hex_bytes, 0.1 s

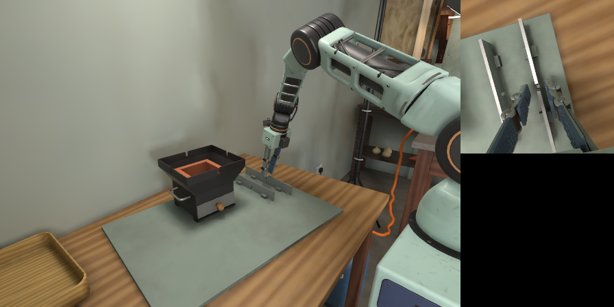R 141 453 989, -15 97 18, 78 0 63, 28. Camera 528, -1 36 93, 100 2 0

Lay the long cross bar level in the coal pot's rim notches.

7EE801860800800800CBB
